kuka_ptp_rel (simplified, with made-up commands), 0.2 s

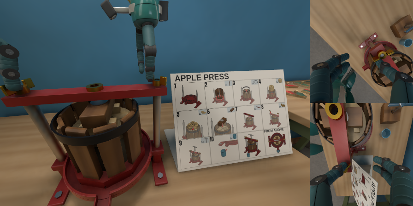R joints 104 29 -79 77 -80 88 -122, 484 19 289, 0 0 -100, 98 18 0, 61, tips 0 -43 146, 12 36 147, -12 36 146. L joints 79 85 -60 129 -80 89 32, 343 263 289, 1 0 -100, 86 -52 1, 62, tips 0 43 146, 12 -36 146, -12 -36 147. Torso joints 483. Base. Head 0 28. Camera 199 0 346, 88 0 -47, 0 -100 0

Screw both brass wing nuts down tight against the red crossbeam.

R: PTP_REL {A1 -0.71, A2 1.47, A3 0.24, A4 -0.04, A5 -0.32, A6 0.18, A7 -6.28}
R: GRIP(55.8)
R: SET_thumb({thumb_x 0.0, thumb_y 2.8, thumb_z -0.3})
L: PTP_REL {A1 -0.61, A2 1.24, A3 -0.12, A4 -1.12, A5 -0.06, A6 -0.17, A7 2.57}
L: GRIP(55.8)
L: SET_thumb({thumb_x 0.0, thumb_y -3.0, thumb_z 0.3})
SET_base({forward -0.2, left 0.0, turn_left 0.05})
